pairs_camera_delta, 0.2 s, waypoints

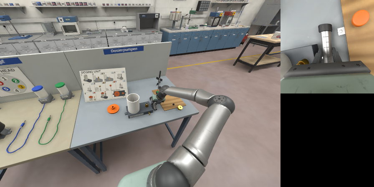R 128 96 946, -29 55 78, 95 8 30, 32. Base. Head -17 41. Camera 1570, 0 -75 -66

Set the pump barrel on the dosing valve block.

position x=+0 y=-4 z=-3 rotation rx=+0.0 ry=+0.2 rz=+0.5 grip=-10
